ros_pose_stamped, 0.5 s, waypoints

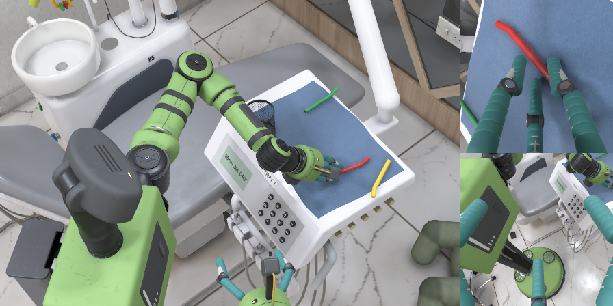R 330 -54 1421, -39 84 -37, 82 50 28, 102. L 458 427 1044, 60 35 -72, 13 -93 -35, 27. Camera 478 -560 2446, -17 58 -80, 98 14 -10
right_pose: {position: {x: 0.3297, y: -0.0539, z: 1.4211}, orientation: {x: -0.335, y: -0.758, z: -0.369, w: 0.421}}
right_gripper: {position: 0.1019}
left_pose: {position: {x: 0.4577, y: 0.4271, z: 1.0445}, orientation: {x: -0.926, y: -0.003, z: -0.325, w: 0.190}}
left_gripper: {position: 0.0270}

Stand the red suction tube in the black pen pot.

right_gripper: {position: 0.1020}
left_pose: {position: {x: 0.4572, y: 0.4279, z: 1.0557}, orientation: {x: -0.927, y: -0.003, z: -0.324, w: 0.190}}
left_gripper: {position: 0.0000}
